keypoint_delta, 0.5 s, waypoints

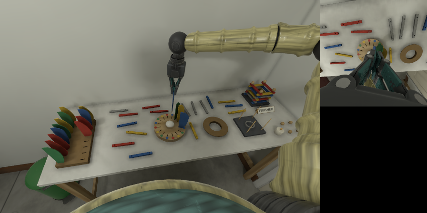R 74 490 587, -2 100 -9, 97 -1 -23, 2. Base. Camera 729, 0 73 69, 100 0 0

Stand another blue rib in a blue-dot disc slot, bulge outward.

R500541499505500500496500502 B500500499
